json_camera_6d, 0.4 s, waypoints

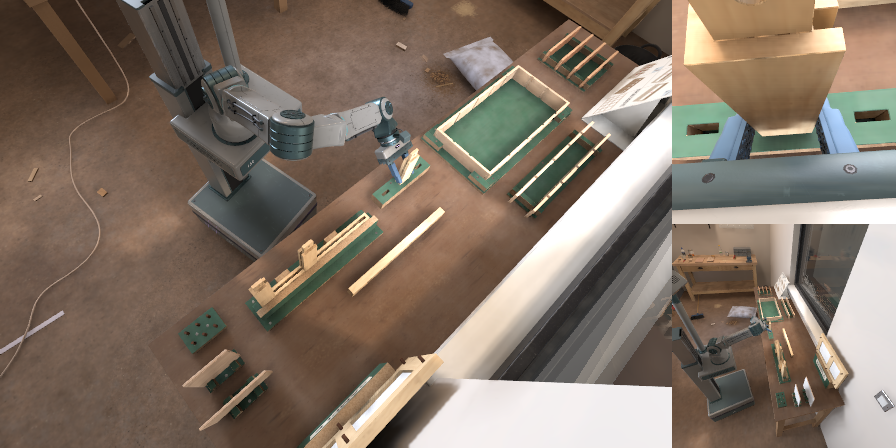R 222 -159 1140, 44 78 46, -75 60 -30, 45. Base. Camera 1041, 5 -39 -92
{"arm": {"position": [0.222, -0.159, 1.140], "rotation": [0.500, 0.212, -0.840, -0.747, 0.595, -0.295], "gripper": 0.045}, "base": [0.000, 0.000, 0.000]}

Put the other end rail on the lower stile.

{"arm": {"position": [0.225, -0.183, 1.084], "rotation": [0.500, 0.210, -0.840, -0.746, 0.597, -0.295], "gripper": 0.035}, "base": [0.000, 0.000, 0.000]}
